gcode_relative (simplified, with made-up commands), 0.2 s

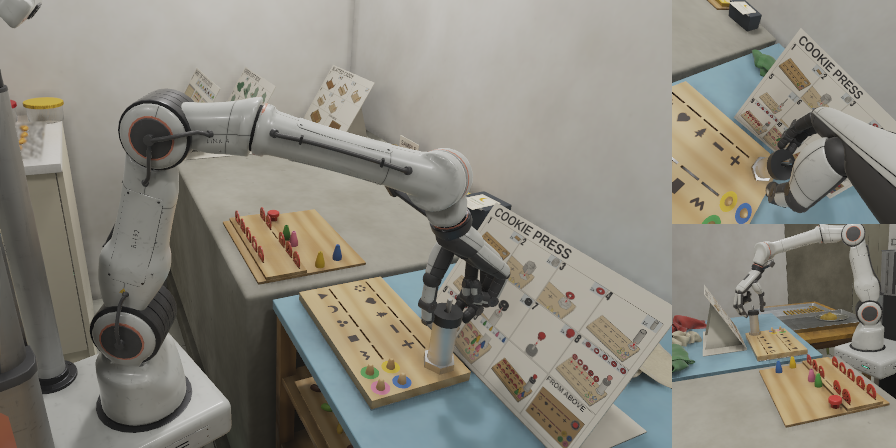R 505 -328 963, -18 2 -98, 97 -17 -18, 65, tips 21 24 176, 34 109 178, 9 110 178, -14 57 93, -31 55 85. Base. Camera -196 -792 1520, 60 67 -44, 76 -65 6

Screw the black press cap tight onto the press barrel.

G91 G1 X-0.3 Y-0.4 Z0.0 A-0.1 B0.0 C15.8 S64.4
